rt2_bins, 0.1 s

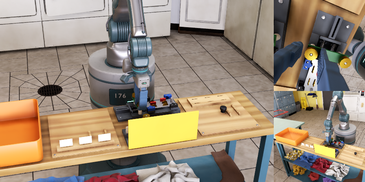R 476 39 866, -7 -1 -100, -98 -17 7, 38. Base. Camera 1927 -116 1725, -87 9 -48, 10 99 0

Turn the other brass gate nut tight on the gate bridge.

0 130 126 128 129 128 171 147 128 128 128
